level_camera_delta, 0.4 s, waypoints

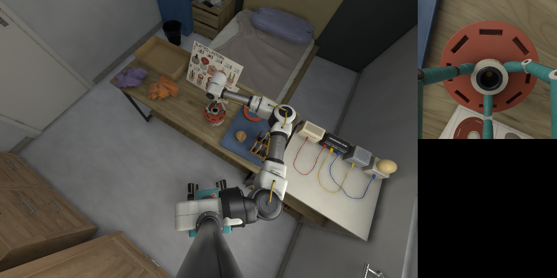R 45 944 579, 0 100 1, -80 -1 60, 48, tips 0 -27 198, 28 18 199, -27 17 199. Base. Camera 1834, 0 93 36, 100 0 0

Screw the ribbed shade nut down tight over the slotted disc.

R497504497500614500485t500526492i458478483m542478482 B500500500
